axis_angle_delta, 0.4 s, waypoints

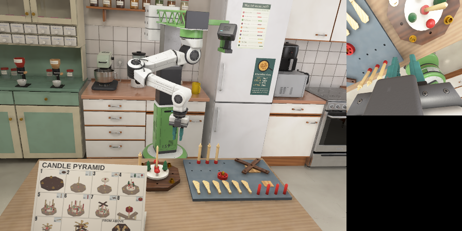R 702 -177 214, 0 -1 -100, -50 -87 1, 25. Base. Camera 1909 -623 834, -88 30 -36, 30 95 6

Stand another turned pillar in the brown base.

position: -3.3 15.1 -2.5; rotation: 0.03 0.07 1.00 2.5
base: 0.0 0.0 0.0
